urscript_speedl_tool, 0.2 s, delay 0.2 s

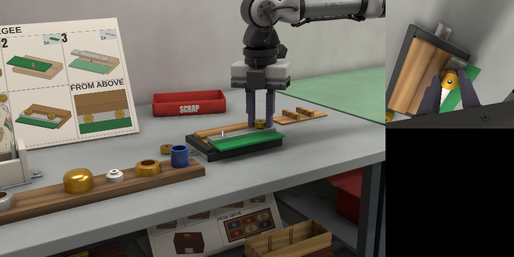R 127 270 862, 0 100 1, 91 0 -40, 26. Base. Camera 1128, -2 31 95, 100 5 0

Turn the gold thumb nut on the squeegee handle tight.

speedl(in_tool([0.003, 0.000, 0.000, 0.00, 0.00, 0.00]), a=5)
rq_move(157)
set_base([0.000, 0.000, 0.00])
